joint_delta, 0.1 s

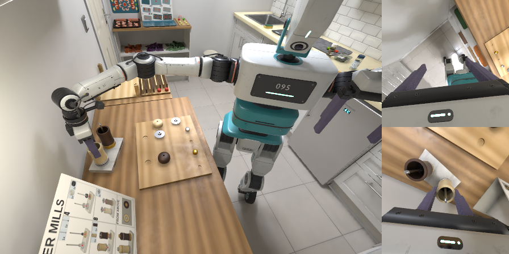R joints 105 74 -111 49 -82 87 -162, 413 -682 115, 0 0 -100, 70 72 0, 55. L joints 145 34 -106 102 137 -98 65, 345 140 382, 0 0 -100, 0 -100 0, 128. Torso joints 391. Base. Camera 762 -213 719, -69 -13 -71, -23 97 4

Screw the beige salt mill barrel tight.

R518491456488525487675488 L499498500498500500500500 B500500500
